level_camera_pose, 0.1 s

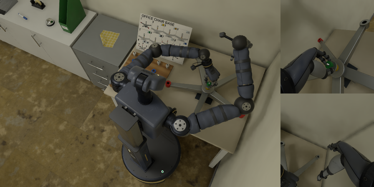R 447 1126 833, 0 100 0, 65 0 76, 96, tips 15 -12 123, 21 106 124, 4 106 125, -13 107 122, -28 104 102. L 317 1369 773, 1 100 0, -58 0 81, 22, tips 23 -29 124, 26 -67 127, 3 -63 126, -10 -43 56, -22 -42 51. Base. Camera 2300, -9 88 46, 99 11 0
R612781458500600500565500576096t500500500i500500500m500500500r500500500l500500500 L579842443501600500442500581022t500500500i500500500m500500500r500500500l500500500 B500500500

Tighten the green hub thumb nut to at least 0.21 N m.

L579842443500600500442500582028t498505499i500494499m500495499r500500501
